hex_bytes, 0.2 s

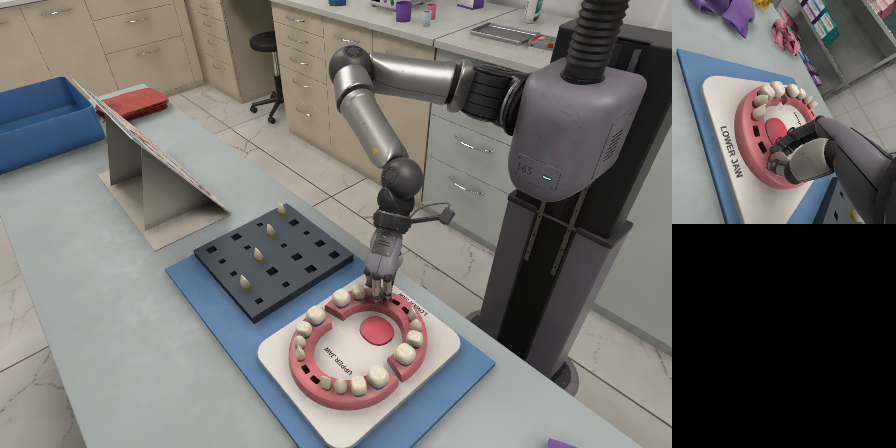R 59 587 514, -1 100 0, -42 -1 -91, 6, tips 13 29 104, 20 46 105, 5 48 105, -9 36 47. Base. Camera 645, -3 64 77, 100 5 0

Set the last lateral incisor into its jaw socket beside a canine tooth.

7FF8017F4800800800EE87E777E82680E84D81A802842813800800800800800800
